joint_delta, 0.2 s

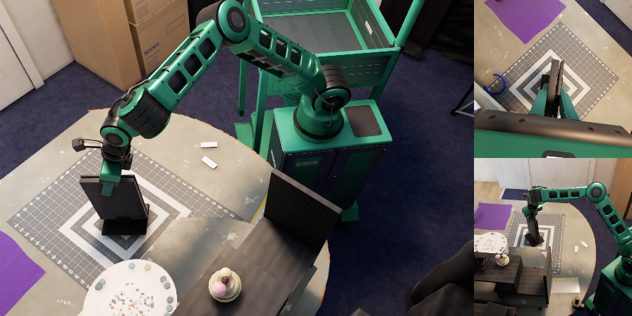R joints -89 -47 -120 74 69 31 168, 513 -758 98, -4 -32 -94, -99 12 0, 26. Camera 1113 -506 1044, -56 10 -82, 14 99 2

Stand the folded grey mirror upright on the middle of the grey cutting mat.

R499500500501500499500529
